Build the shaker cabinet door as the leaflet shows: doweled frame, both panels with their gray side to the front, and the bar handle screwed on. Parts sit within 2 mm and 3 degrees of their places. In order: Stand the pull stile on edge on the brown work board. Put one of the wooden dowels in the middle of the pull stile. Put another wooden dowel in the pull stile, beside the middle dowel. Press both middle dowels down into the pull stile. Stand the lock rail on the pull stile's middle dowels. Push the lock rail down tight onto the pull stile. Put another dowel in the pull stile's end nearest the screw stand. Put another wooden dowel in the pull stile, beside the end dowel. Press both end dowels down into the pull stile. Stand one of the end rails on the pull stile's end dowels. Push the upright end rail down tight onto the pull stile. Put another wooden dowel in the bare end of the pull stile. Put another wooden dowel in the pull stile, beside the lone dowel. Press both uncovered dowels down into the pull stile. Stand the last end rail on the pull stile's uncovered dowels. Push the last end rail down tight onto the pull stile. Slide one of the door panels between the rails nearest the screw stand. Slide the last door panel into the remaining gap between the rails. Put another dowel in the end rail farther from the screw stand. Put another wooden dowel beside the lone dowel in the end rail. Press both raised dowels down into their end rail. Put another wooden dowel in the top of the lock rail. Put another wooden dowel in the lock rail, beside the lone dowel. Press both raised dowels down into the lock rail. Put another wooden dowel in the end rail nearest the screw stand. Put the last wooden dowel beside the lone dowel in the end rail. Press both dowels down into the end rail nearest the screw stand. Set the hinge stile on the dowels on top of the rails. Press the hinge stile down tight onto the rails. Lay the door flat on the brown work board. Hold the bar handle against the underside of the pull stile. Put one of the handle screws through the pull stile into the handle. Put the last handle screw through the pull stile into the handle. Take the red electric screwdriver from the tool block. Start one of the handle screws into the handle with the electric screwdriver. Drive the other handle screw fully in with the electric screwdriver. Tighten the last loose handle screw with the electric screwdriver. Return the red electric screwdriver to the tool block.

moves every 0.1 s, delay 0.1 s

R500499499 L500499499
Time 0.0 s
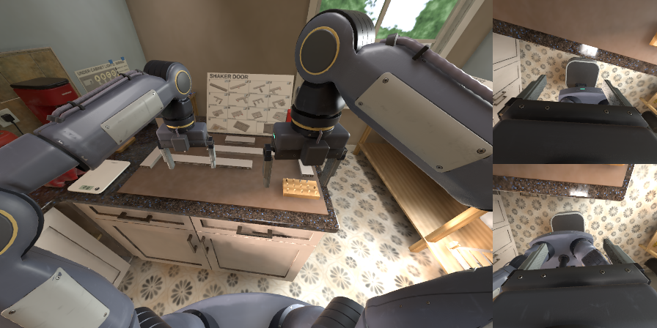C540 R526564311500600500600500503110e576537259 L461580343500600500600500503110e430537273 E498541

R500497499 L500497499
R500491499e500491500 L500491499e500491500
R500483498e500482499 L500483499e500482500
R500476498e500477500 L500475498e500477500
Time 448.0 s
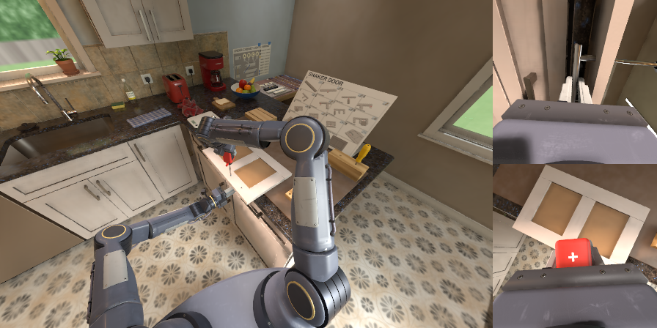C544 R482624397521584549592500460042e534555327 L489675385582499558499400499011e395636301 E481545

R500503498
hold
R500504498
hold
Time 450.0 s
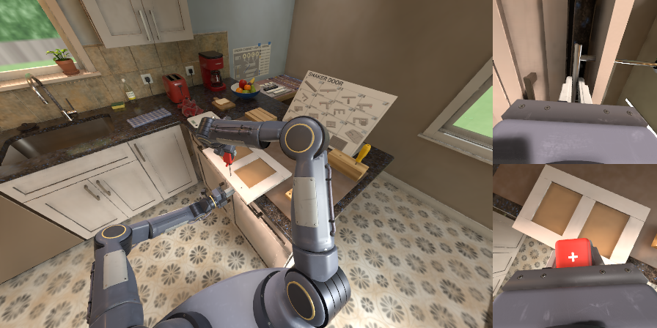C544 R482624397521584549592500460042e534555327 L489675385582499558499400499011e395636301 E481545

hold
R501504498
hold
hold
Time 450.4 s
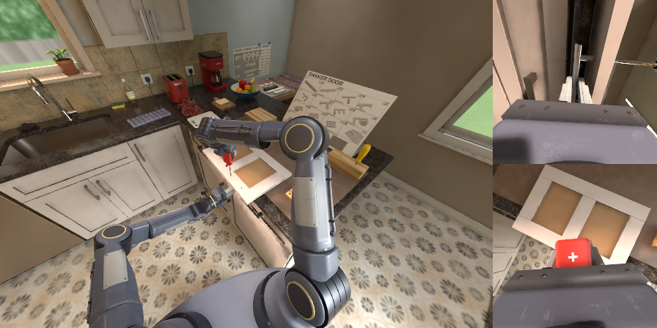C544 R482625397521584550592500460042e534555327 L489675385582499558499400500011e395636301 E481545

R500504498
hold
hold
hold
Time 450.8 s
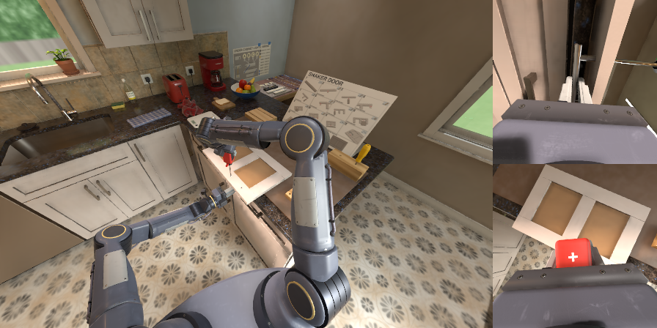C544 R482625397521584550592500460042e534555327 L489675385582499558499400500011e395636301 E481545

hold
hold
R500504498
hold
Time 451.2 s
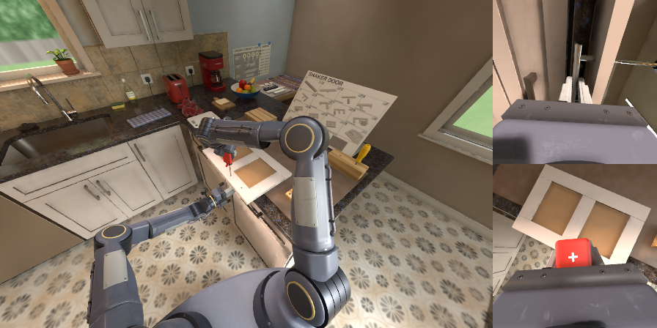C544 R482625397521584550592500460042e534555327 L489675385582499558499400499011e395636301 E481545

hold
hold
hold
hold
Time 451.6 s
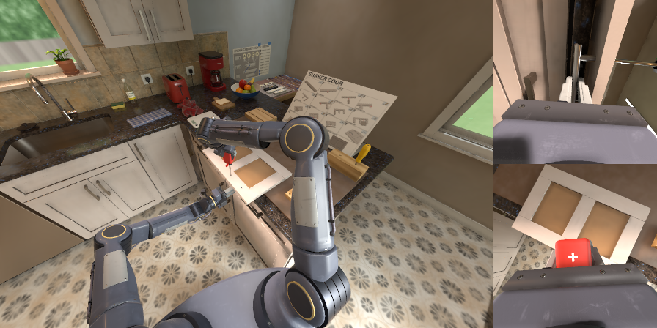C544 R482625397521584550592500460042e534555327 L489675385582499558499400500011e395636301 E481545

R500504498
hold
hold
hold
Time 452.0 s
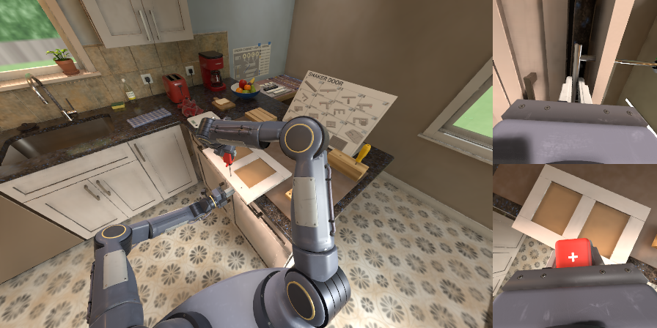C544 R482625397521584550592500460042e534555327 L489675385582499558499400499011e395636301 E481545

R501504498
hold
hold
R500504498
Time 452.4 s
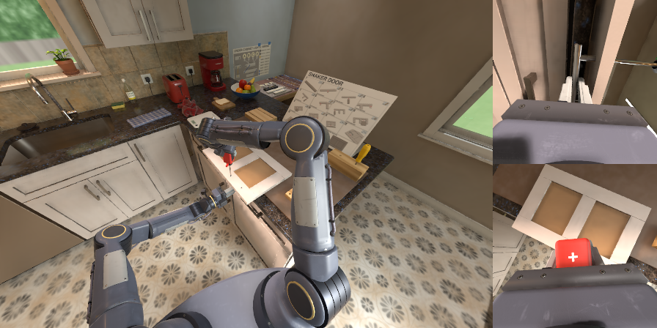C544 R482625397521584550592500460042e534555327 L489675385582499558499400500011e395636301 E481545

hold
hold
hold
hold
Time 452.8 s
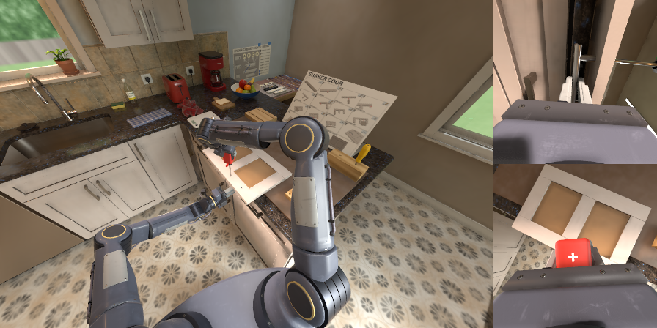C544 R482625397521584550592500460042e534555327 L489675385582499558499400500011e395636301 E481545

hold
hold
R500504498
hold
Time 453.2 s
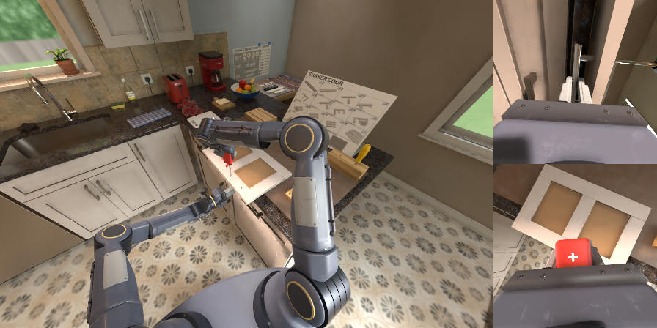C544 R482625397521584550592500460042e534555327 L489675385582499558499400499011e395636301 E481545

hold
hold
hold
hold
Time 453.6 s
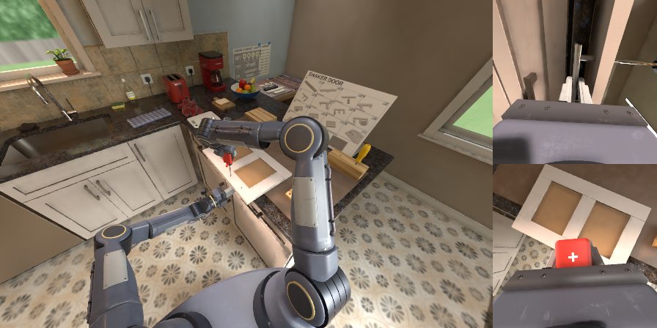C544 R482625397521584550592500460042e534555327 L489674385582499558499400499011e395636301 E481545

hold
R501505498
hold
hold
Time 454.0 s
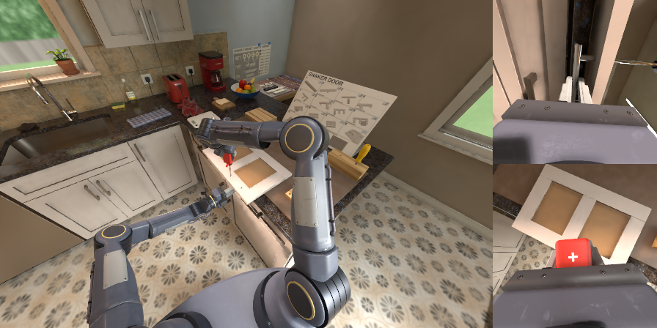C544 R482625397521584550592500461042e534555327 L489675385582499558499400499011e395636301 E481545

hold
hold
hold
hold
